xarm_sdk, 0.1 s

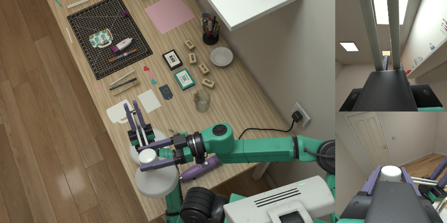R 150 389 492, -50 86 -11, 83 43 -35, 55. L 302 490 472, 42 31 85, 61 -79 -2, 17. Camera -66 151 1423, 36 21 -91, 31 -95 -10
right.set_servo_cartesian([149.8, 388.5, 491.7, -107.6, -68.7, 46.4])
right.set_gripper_position(587)
left.set_servo_cartesian([302.4, 490.0, 471.7, -1.1, -31.5, -142.0])
left.set_gripper_position(183)

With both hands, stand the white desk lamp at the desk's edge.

right.set_servo_cartesian([137.2, 383.9, 469.9, -107.7, -68.6, 50.8])
right.set_gripper_position(502)
left.set_servo_cartesian([286.2, 493.8, 453.3, 0.0, -31.7, -139.9])
left.set_gripper_position(0)
